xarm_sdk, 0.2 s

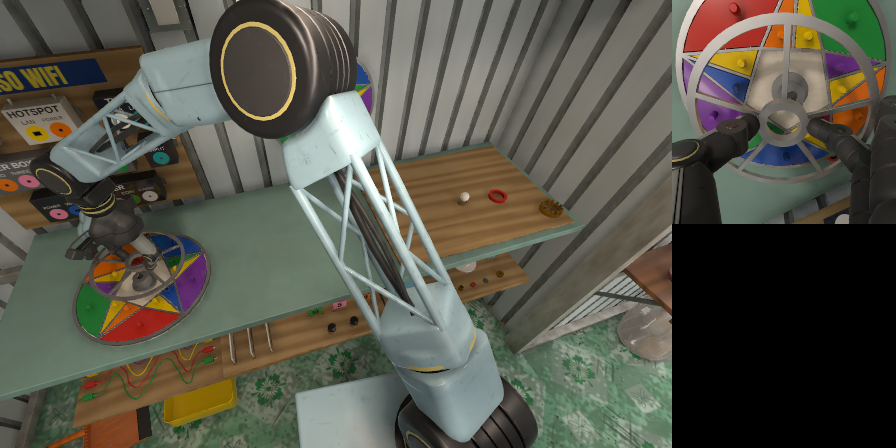R 536 576 111, 4 9 -99, 47 88 10, 49, tips 0 -38 176, 30 103 173, 0 34 178, -30 95 176. Base. Camera 17 189 724, 65 -13 -75, -19 -98 0
arm.set_servo_cartesian([536.0, 576.4, 110.6, 174.3, -0.5, 151.8])
arm.set_gripper_position(273)
arm.move_thumb(0.0, -37.7, 175.7)
arm.move_index(30.3, 102.8, 173.5)
arm.move_middle(0.0, 34.5, 177.6)
arm.move_ring(-30.3, 95.2, 176.2)
base.move(0.0, 0.0, 0.0)

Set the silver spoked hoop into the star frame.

arm.set_servo_cartesian([531.4, 594.9, 81.4, 173.8, -0.8, 151.9])
arm.set_gripper_position(192)
arm.move_thumb(0.0, -24.9, 172.8)
arm.move_index(30.3, 107.7, 170.2)
arm.move_middle(0.0, 15.4, 172.6)
arm.move_ring(-30.3, 94.6, 176.5)
